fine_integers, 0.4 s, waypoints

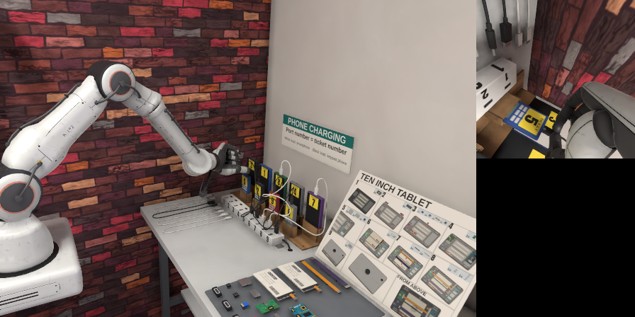R 857 269 144, 96 -14 -26, 14 99 -5, 0, tips 24 55 155, 26 78 157, 9 64 89, -15 61 79, -32 59 72. Base. Camera 134 -944 662, 46 83 -32, 88 -48 3
85658,26903,14404,906,18294,-1411,0,2414,5509,15471,2627,7784,15678,947,6442,8879,-1474,6065,7933,-3174,5915,7202,0,0,0

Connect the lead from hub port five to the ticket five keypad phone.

85443,26759,12621,906,18387,-1411,0,2854,8422,13565,3207,5079,13773,948,6445,8869,-1420,6123,7968,-3114,5911,7185,-1,-3,-1
